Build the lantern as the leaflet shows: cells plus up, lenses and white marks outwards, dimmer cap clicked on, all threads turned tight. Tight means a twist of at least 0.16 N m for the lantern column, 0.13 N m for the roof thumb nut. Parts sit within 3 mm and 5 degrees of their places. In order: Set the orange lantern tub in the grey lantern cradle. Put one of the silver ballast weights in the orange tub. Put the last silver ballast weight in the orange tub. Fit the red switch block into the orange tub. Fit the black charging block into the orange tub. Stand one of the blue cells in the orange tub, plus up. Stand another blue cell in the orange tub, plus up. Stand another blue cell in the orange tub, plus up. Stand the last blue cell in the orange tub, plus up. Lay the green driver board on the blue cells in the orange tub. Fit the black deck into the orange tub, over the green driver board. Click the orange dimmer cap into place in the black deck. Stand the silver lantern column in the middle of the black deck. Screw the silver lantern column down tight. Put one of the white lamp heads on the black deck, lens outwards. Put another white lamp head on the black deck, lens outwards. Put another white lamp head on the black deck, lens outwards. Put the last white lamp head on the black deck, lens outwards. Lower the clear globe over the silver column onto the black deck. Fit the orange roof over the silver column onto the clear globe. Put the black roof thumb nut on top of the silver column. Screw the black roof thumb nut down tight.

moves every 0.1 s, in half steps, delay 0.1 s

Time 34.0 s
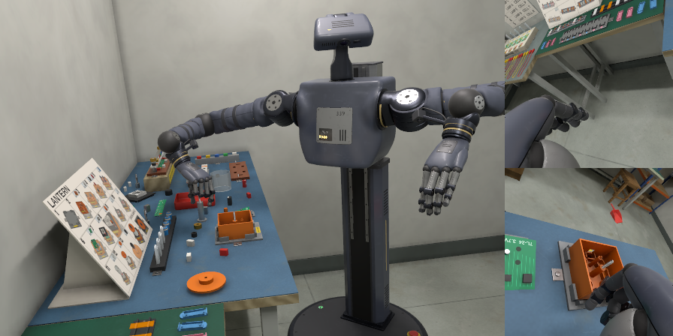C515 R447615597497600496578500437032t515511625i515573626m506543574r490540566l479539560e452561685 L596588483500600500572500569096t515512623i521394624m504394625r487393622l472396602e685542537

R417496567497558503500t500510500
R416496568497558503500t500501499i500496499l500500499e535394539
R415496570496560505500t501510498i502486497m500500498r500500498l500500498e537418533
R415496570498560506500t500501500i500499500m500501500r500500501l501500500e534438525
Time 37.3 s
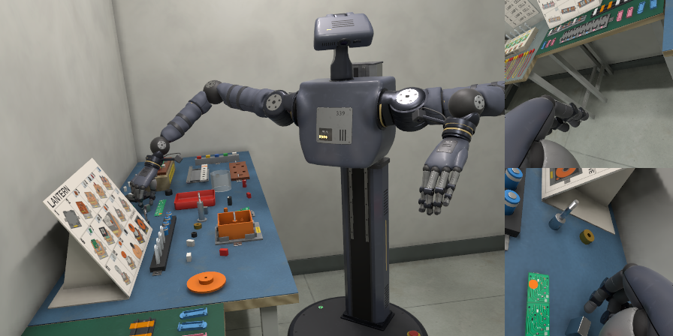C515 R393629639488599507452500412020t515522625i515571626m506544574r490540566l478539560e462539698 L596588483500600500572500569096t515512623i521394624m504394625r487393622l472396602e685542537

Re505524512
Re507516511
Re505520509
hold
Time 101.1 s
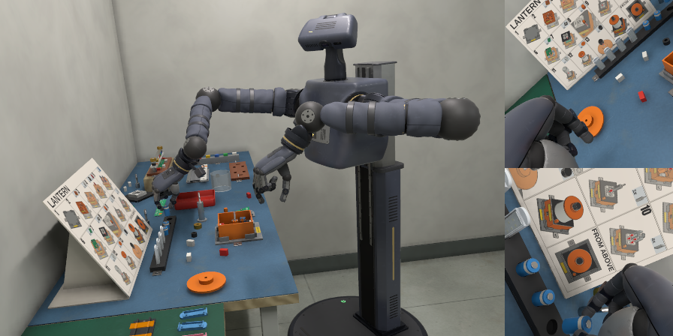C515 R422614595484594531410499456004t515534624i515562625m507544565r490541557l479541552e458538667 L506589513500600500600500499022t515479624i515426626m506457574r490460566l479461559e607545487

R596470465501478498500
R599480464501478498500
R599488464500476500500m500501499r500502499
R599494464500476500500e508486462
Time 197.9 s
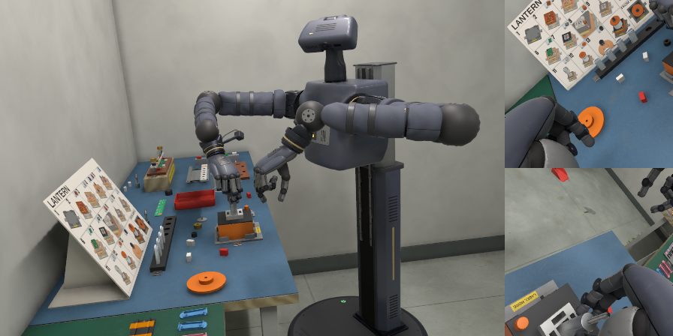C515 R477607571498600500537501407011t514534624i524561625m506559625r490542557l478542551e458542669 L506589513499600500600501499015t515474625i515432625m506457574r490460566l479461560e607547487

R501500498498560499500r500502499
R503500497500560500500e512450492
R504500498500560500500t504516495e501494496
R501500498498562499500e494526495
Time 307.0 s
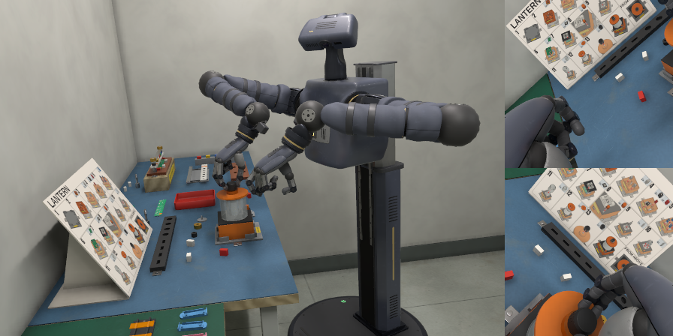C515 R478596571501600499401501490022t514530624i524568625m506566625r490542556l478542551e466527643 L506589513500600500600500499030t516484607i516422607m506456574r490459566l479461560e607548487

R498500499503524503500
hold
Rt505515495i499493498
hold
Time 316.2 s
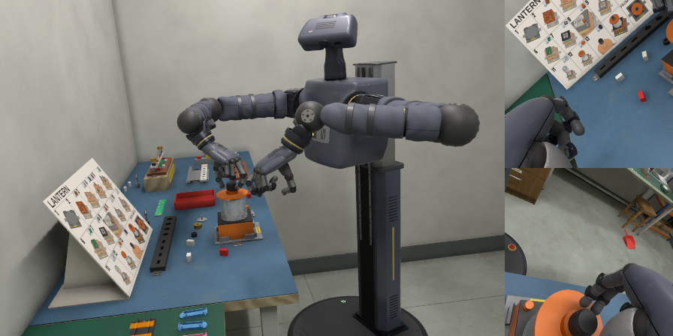C515 R477596571500600499596500472039t514520624i524574626m506573625r490540566l479539559e458550655 L506589513500600500600500499030t516484607i516422607m506456574r490459566l479461560e607548487

R501500498502406501500
R500498500502448501500
hold
hold
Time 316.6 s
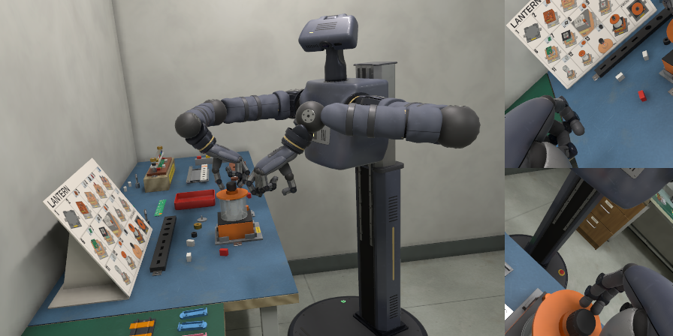C515 R477596570501600500597499526039t514520624i524574626m506573625r490540566l479539559e464550637 L506589513500600500600500499030t516484607i516422607m506456574r490459566l479461560e606548487

hold
hold
R500500497t501502500i500496499m500499500
R500500497t501510500i500494499m501490500
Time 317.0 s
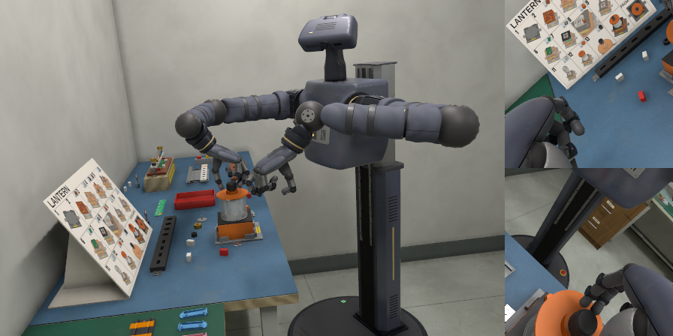C515 R477596570500600500597500525038t515520624i524573626m506573625r490540566l479539559e464550637 L506589513500600500600500499030t516484607i516422607m506456574r490459566l479461560e606548487

Rt500511501i500494500
Rt500504500m500496500
Rt500503500i500502500m500501500
R499502502500502500500t501506498i500497499m500497499
R499502502500514500500t501512496i499494498m500493498r500500497l500500497
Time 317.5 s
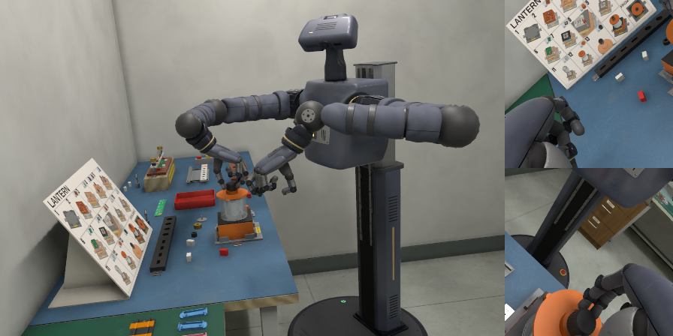C515 R477596570500600500597500525026t515528625i524570626m506567625r490540566l479539559e464550637 L506589513500600500600500499030t516484607i516422607m506456574r490459566l479461560e606548487

R500502500500534500500t501508498i499494499m499494499
R499500502500566500500t501509498m499494498r500500497e478502559
R499500502499594502500i499494499r500500497l501501498
R500502503499606502500t501512497l501501498e475486601
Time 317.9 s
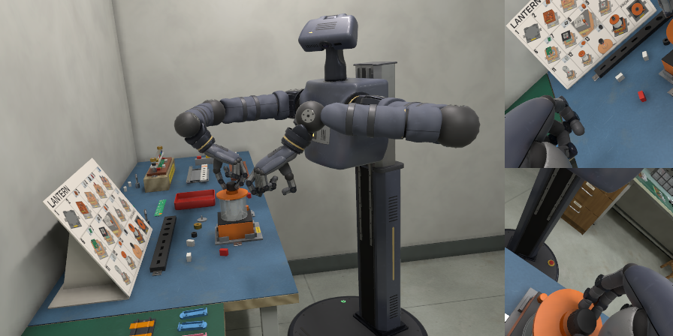C515 R477596570500600501599500489023t515529624i524569625m506565625r490540563l479539556e460550649 L506589513500600500600500499030t516484607i516422607m506456574r490459566l479461560e606548487

R502500501498608499500t501514496i499493498m500494498r500500497l501501498
R502500501498606499500t501516495i499493498m500493498r500500497l500500498
R503500500498604499500l500500498e500440575
R503500500498590499500r500501497l500500498
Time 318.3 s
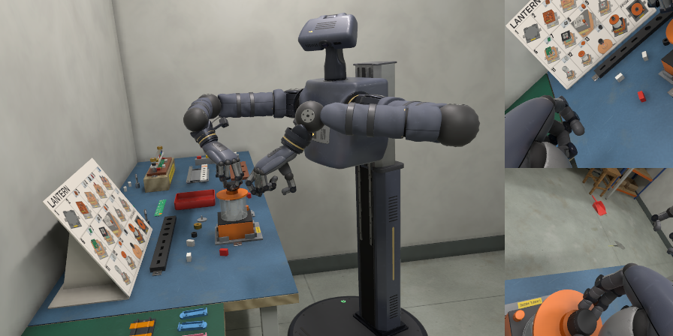C515 R477596571499600501569501427022t515529624i524567625m506565625r490540560l479540554e457546664 L506589513500600500600500499030t516484607i516422607m506456574r490459566l479461560e607548487

R501500498498576499500m500494498l500501498e514424524
R503500497498570499500
R503500497499568502500r499501499
R503500497500566500500e514454489
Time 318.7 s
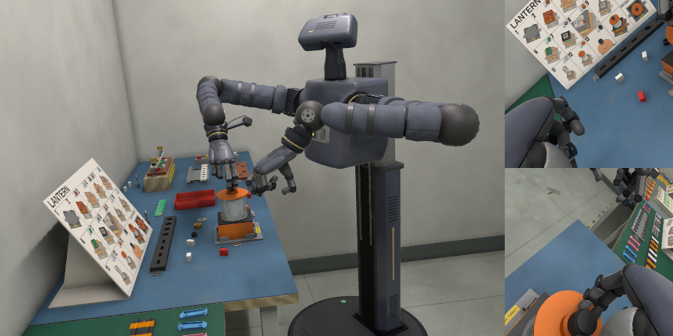C515 R477596571500600500508500400022t514529624i524567625m506565625r491541557l479541551e461526671 L506589513500600500600500499030t516484607i516422607m506456574r490459566l479461560e606548487

R503500497500564500500e501498486
R503500497500570500500r500502499e489534478
R500502497500586500500e487546459
R501500496500600500500
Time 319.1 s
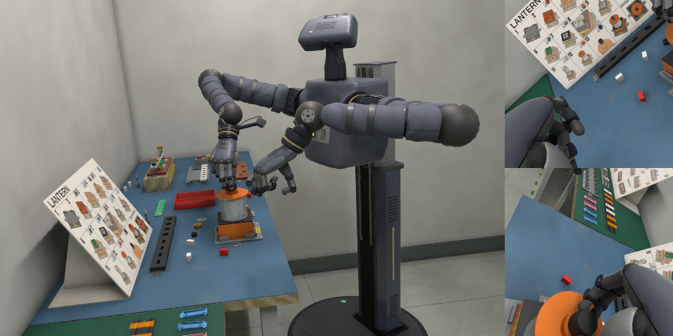C515 R477596571500600500458500409022t513529624i524567625m506565625r490543556l478541551e460530666 L506589513500600500600500499030t516484607i516422607m506456574r490459566l479461560e606548487

R501500496502608501500
R501500493502610501500
R499500494502610501500t505516495m500493497e532490392
R500500497502598501500e536486405
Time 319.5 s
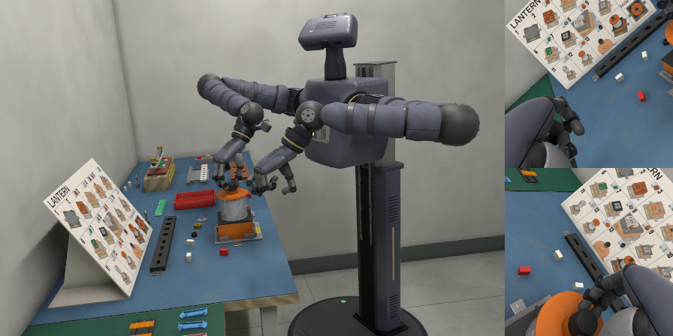C515 R478596570501600499406500466022t513529624i524567625m506565625r490543556l478541551e464528646 L506589513500600500600500499030t516484607i516422607m506456574r490459566l479461560e607548487

R500500497502558501500
hold
hold
R497502500503498500500t503514496m500494498
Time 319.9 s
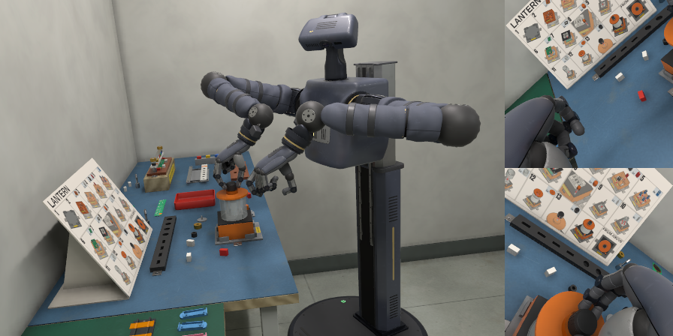C515 R478596570500600499400500500022t515529624i524567625m506564624r490543556l478541551e467527640 L506589513500600500600500499030t516484607i516422607m506456574r490459566l479461560e607548487

R498502499503494500500t501507498i500498499m500497499
R498500499502488501500t499500500i500501500m500501500
R498500499500476500500t500499500i500502500m500502500
R497502500501442498500t500498500i500503500m500503500e485498547
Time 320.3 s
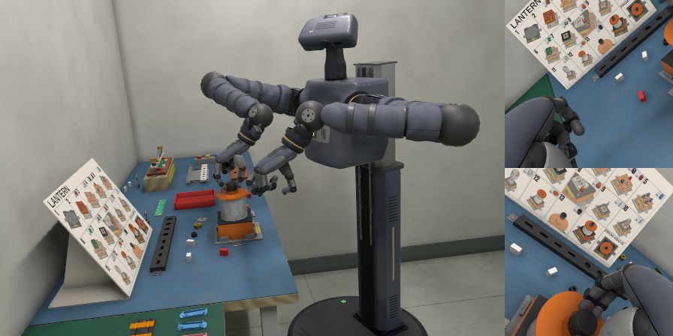C515 R478596570499600500400499493025t514527624i524568625m506565625r490543556l478541551e466527642 L506589513500600500600500499030t516484607i516422607m506456574r490459566l479461560e607548487

R499502502501408498500t501497500i500504500m500504500
R500500503500394500500t501494500i500504500m500506500r500499502l500499502e472508601
R499498504500392500500t500494500i500502501r500498506l500499503
R499498502500400500500t500496500r500499504e486512584
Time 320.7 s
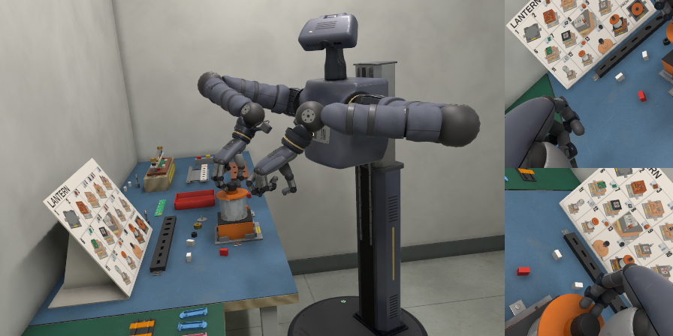C515 R478596570500600500419500441033t515523624i524572625m506570625r490543556l478541552e462528655 L506589513500600500600500499030t516484607i516422607m506456574r490459566l479461560e607548487

R497500500498412499500t500499500i500501500r500497504l501499505e495506560
R497500500500420500500r500498504
R498498499500424500500l500499504
R497498500498428499500r500500502
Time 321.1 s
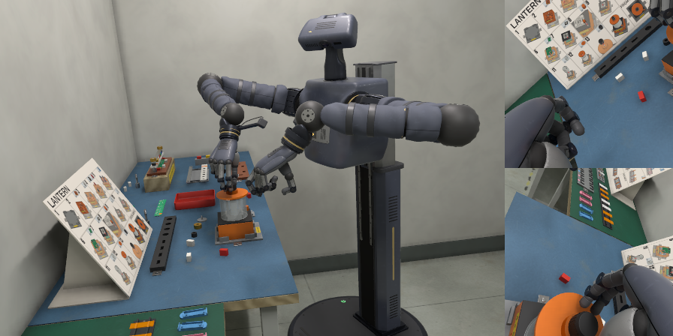C515 R477596571499600501482501402039t515520624i524573625m506573625r490539563l479539558e460531671 L506589513500600500600500499030t516484607i516422607m506456574r490459566l479461560e607548487

R497500500498428499500r500500502e492534506
R497500500498426499500
R500498497500424500500r500501501l501500501
R500502500500420500500r500501501
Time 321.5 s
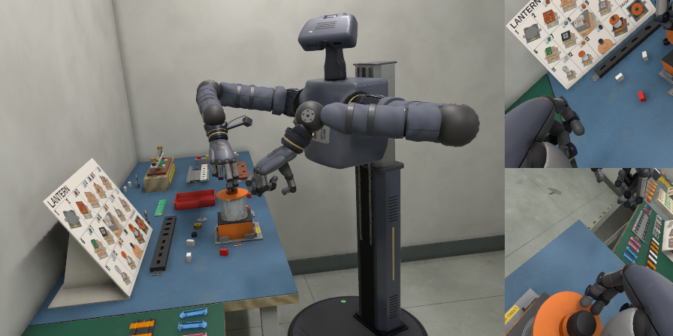C515 R477596571500600500536500407039t515520624i524574625m506573625r490539565l478539559e458541670 L506589513500600500600500499030t516484607i516422607m506456574r490459566l479461560e607548487

R500502500500406500500e498548439
R498500499500394500500
R500498497500390500500e513524399
R501500498502388501500
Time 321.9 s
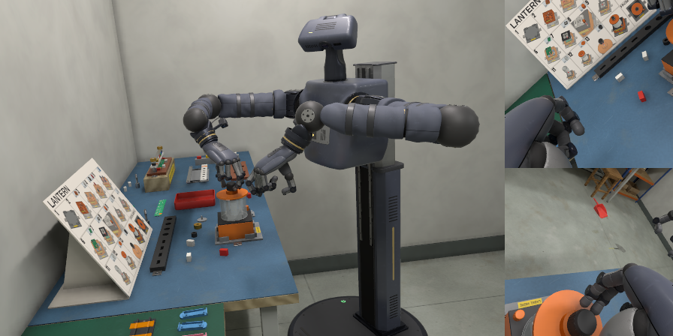C515 R477596570500600499588500453039t515520624i524574625m506573625r490540566l479539560e458550654 L506589513500600500600500499030t516484607i516422607m506456574r490459566l479461560e606548487

R501500498502388501500e531502389
R501502498502406501500
R500498500502450501500
hold
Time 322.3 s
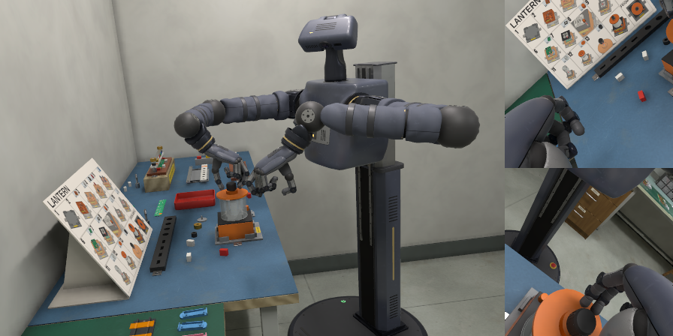C515 R477596570501600499597499523039t515520624i524574625m506573625r490540566l479539560e464550637 L506589513500600500600500499030t516484607i516422607m506456574r490459566l479461560e606549487

R497500503502498501500
hold
hold
R500502500500500503500t500506500i500495500m500494500
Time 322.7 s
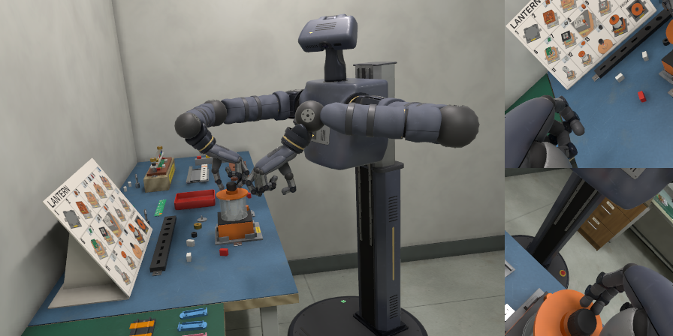C515 R477596570501600500597499526039t515520624i524574625m506573625r490540566l479539560e464550637 L506589513500600500600500499030t516484607i516422607m506456574r490459566l479461560e606549487

Rt500511500i500489500m500490500
R499502502t500502500i500500501m501500500
Rt501506499i500499500m500499500r500500499l500500499
Rt501510497i499496498m500497498r500500497l500500497
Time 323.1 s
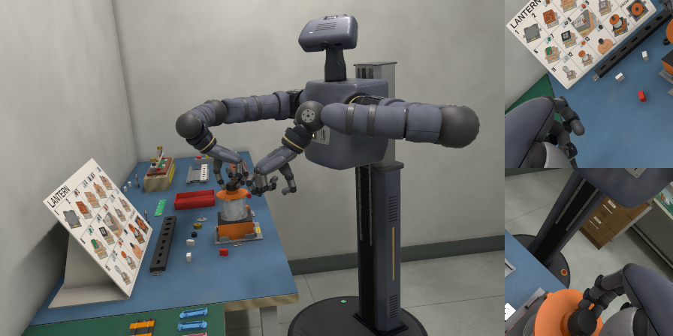C515 R477596570500600500597500526028t515526624i524570626m506569625r490540566l479539560e464550637 L506589513500600500600500499030t516484607i516422607m506456574r490459566l479461560e606549487

R500500500500502500500t501516496i499491498m500491498
R500500500500516500500r500500497l501500497
R500500500500534500500i499492498r500500497l501501497e488496534
R500500503499566502500t502514496i499491498m499493498r500500497
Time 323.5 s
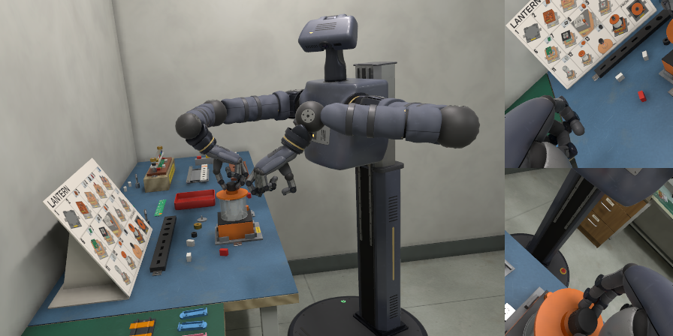C515 R477596570500600500598500518022t515530623i524568625m507566625r490540563l479539556e462550640 L506589513500600500600500499030t516484607i516422607m506456574r490459566l479461560e606548487

R500502503499594502500r500500497l500500498e472496585
R500500503500606500500r500500497l500500498
R500500503498608499500e483480597
R502500501497608500500
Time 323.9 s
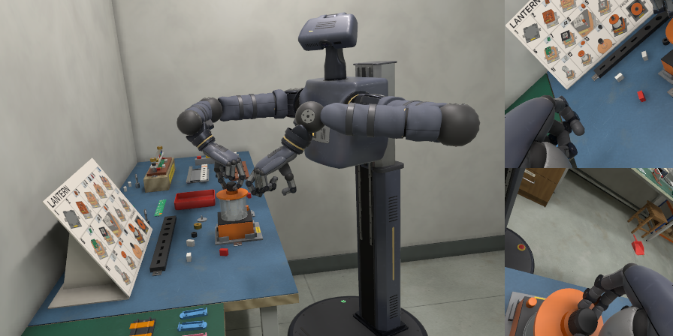C515 R477596571499600501592502460022t515530624i524568625m506565625r491540559l479540554e458549654 L506589513500600500600500499030t516484607i516422607m506456574r490459566l479461560e607548487

R503500500497604500500t502515496r499501498l500501498e500442572
R503500500497590500500
R503500500497576500500e514426524
R503500497498570499500r500502499l500501499
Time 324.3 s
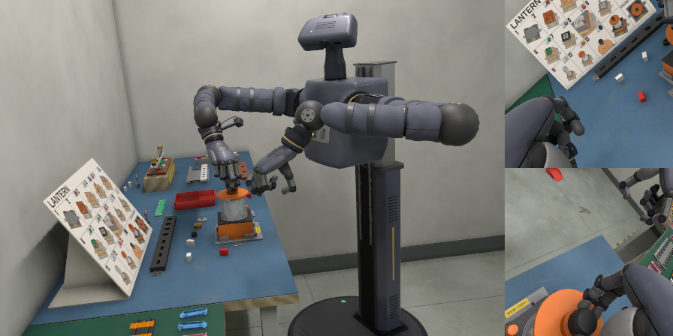C515 R477596571498600501533501406022t515529624i524567625m506565625r490541557l479541551e459534671 L506589513500600500600500499030t516484607i516422607m506456574r490459566l479461560e606548487

R503500497498568499500
R503500497500566500500e514456486
R503502497500566500500e501496483
R503502497500574500500e489536476
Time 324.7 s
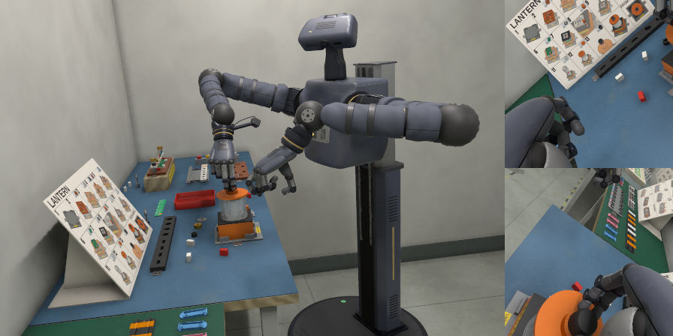C515 R477596571499600501484501401022t514529624i524567625m505565625r490542556l478542551e461526669 L506589513500600500600500499030t516484607i516422607m506456574r490459566l479461560e606548487

R501500496499588502500e488548454
R501500496499602502500
R499500494499608502500t505516495r500501500
R499500494500610503500e525488394
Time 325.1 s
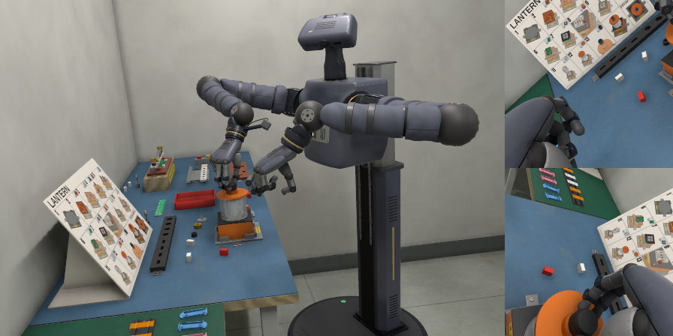C515 R477596571500600500426500433022t514529624i524567625m505565625r490542556l478542551e461531657 L506589513500600500600500499030t516484607i516422607m506456574r490459566l479461560e606548487

R499500494502610501500e533488390
R498500496502594501500e535490407
R497500497502552501500
hold
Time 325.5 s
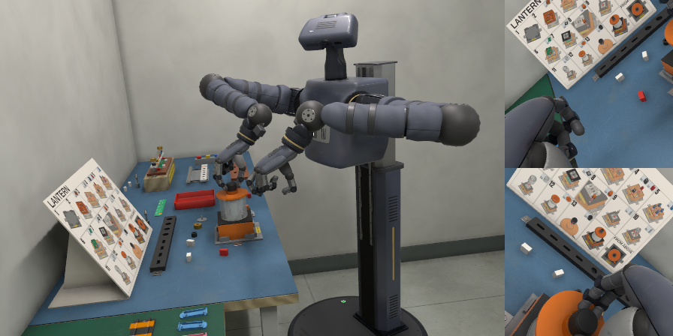C515 R478596570499600499400499497022t514529624i524567625m505565625r490543556l478542551e466528640 L507589513500600500600500499030t516484607i516422607m506456574r490459566l479461560e607548487

R497502500502504501500
hold
hold
hold
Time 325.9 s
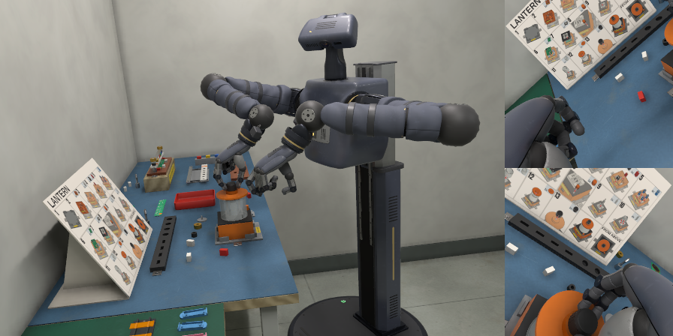C515 R478596571499600500400499500022t515529624i524567625m505565625r490543556l478542551e466529639 L506589513500600500600500499030t516484607i516422607m506456574r490459566l479461560e607548487

R498500499500500500500
hold
hold
hold
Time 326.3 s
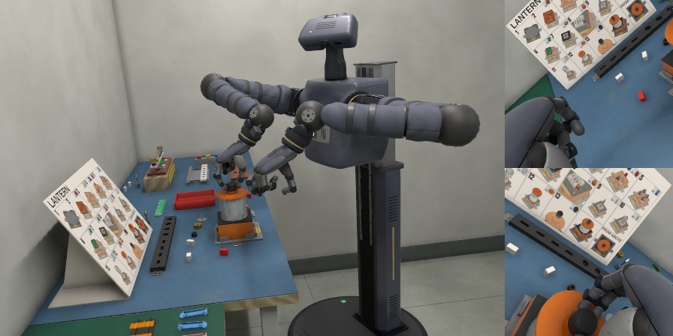C515 R478596571499600499400499500022t515529624i524567625m505565625r490543556l478542551e466529640 L506589513500600500600500499030t516484607i516422607m506456574r490459566l479461560e607548487

R497500497503498500500t503511497i499494499m501496499
R495500496503494500500t501503500i500498500m500499500
R497500497502488501500t500499500i500501500m500501500
R497500497502476501500t500498500i500503500m500502500
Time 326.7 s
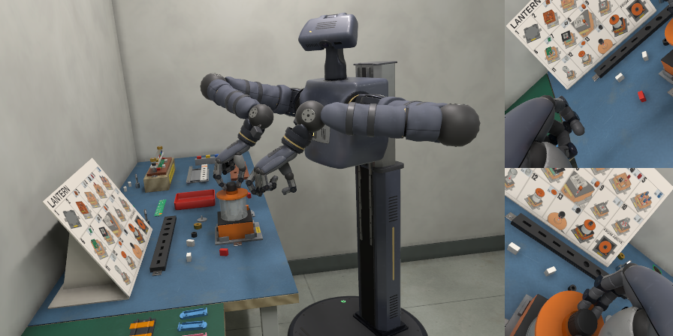C515 R478596571499600500400499495024t515527624i524567625m505565625r490543556l478542551e466528641 L506589513500600500600500499030t516484607i516422607m506456574r490459566l479461560e606548487

R497502497503442500500t500498500i500504500m500504500
R498500499501408498500t500496500i500505500m500505500e474500582
R499500504501394498500t501495500m500506500r500500503l500499501
R498498506500392500500t501495500r500498506l500498505e477516600
